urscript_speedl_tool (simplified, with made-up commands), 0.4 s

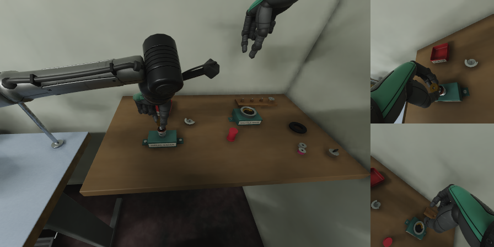R 175 111 417, 0 100 0, -15 0 99, 15, tips 15 25 124, 15 68 125, 6 44 74, -10 40 66, -22 39 60. L -62 275 305, 1 100 0, 45 0 -89, 14, tips 15 -31 124, 25 -60 126, 6 -61 125, -10 -41 57, -22 -42 52. Base. Camera 1230, 2 68 73, 100 -3 0

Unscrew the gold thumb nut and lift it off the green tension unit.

right: speedl(in_tool([0.000, 0.000, 0.000, 0.00, 0.00, 0.00]), a=5)
right: rq_move(213)
right: set_thumb([0.000, 0.000, 0.000])
right: set_index([0.000, 0.000, 0.000])
right: set_middle([0.000, 0.000, 0.000])
right: set_ring([0.000, 0.000, 0.000])
right: set_little([0.000, 0.000, 0.000])
left: speedl(in_tool([-0.003, -0.001, 0.000, 0.00, 0.01, -2.09]), a=5)
left: rq_move(255)
left: set_thumb([0.000, 0.000, 0.000])
left: set_index([0.000, 0.000, 0.000])
left: set_middle([0.000, 0.000, 0.000])
left: set_ring([0.000, 0.000, 0.000])
left: set_little([0.000, 0.000, 0.000])
set_base([0.000, 0.000, 0.000])
